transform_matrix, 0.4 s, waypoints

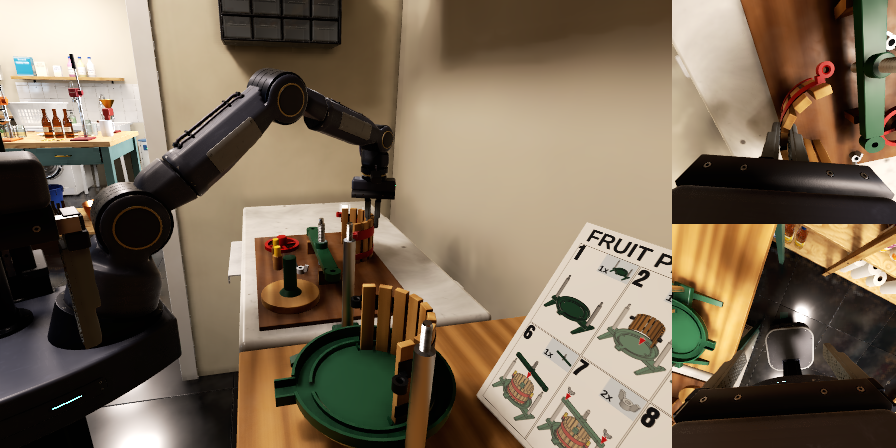R 445 26 279, 0 0 -100, 0 -100 0, 110. L 63 776 104, 0 0 -100, -75 -66 0, 11. Base. Camera 731 68 436, -71 62 -33, 65 76 1
right matrix: 1.000 0.000 -0.002 0.445 0.000 -1.000 -0.002 0.026 -0.002 0.002 -1.000 0.279; gripper: 0.110
left matrix: 0.659 -0.752 -0.001 0.063 -0.752 -0.659 0.002 0.776 -0.003 -0.001 -1.000 0.104; gripper: 0.011
base: 0.000 0.000 0.000

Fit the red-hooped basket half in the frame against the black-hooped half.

right matrix: 1.000 0.000 -0.001 0.445 0.000 -1.000 -0.001 0.026 -0.001 0.001 -1.000 0.279
left matrix: 0.932 -0.363 0.003 0.080 -0.363 -0.932 0.001 0.753 0.002 -0.002 -1.000 0.253; gripper: 0.000
